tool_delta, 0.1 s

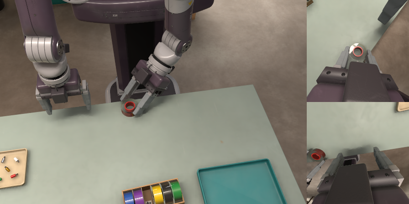R -226 670 449, 0 100 0, -99 0 -16, 94. L -58 707 480, -55 70 -45, -63 0 77, 51. Camera 727, 0 82 57, 100 0 0

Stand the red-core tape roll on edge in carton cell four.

R500500500500500500500 L503500496498502505490
